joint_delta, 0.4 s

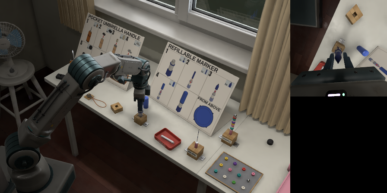R joints 52 40 31 90 -24 56 -116, 538 -295 813, 0 -1 -100, 98 20 0, 30. Torso joints 378. Camera -590 -659 1887, 73 22 -65, 29 -96 0

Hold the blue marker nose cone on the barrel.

R441483408498573485825486
